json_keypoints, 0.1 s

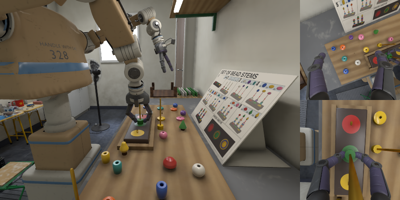R 383 -11 64, 0 36 -93, 100 0 0, 21, tips 0 -19 146, 0 19 147. L 518 218 268, 34 -12 -93, -34 -94 0, 126, tips 0 75 146, 0 -74 147. Base. Camera 465 -577 300, -6 97 -25, 100 6 -2
{"right": {"points": [382.3, -54.1, 175.6, 361.9, -11.2, 63.5, 403.3, -11.3, 63.6], "thumb": [0.0, -18.9, 146.1], "index": [0.0, 19.1, 146.6]}, "left": {"points": [477.8, 232.2, 380.1, 493.1, 149.1, 268.0, 543.2, 286.3, 268.2], "thumb": [0.0, 74.5, 146.0], "index": [0.0, -74.1, 146.5]}, "base": [0.0, 0.0, 0.000]}

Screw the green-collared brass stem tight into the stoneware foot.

{"right": {"points": [379.0, -53.2, 176.3, 370.2, -9.5, 64.1, 396.5, -12.0, 64.2], "thumb": [0.0, 3.0, 136.3], "index": [0.0, -9.3, 132.1]}, "left": {"points": [477.9, 232.2, 380.1, 493.2, 149.1, 267.9, 543.3, 286.3, 268.1]}, "base": [0.1, 0.0, 0.000]}
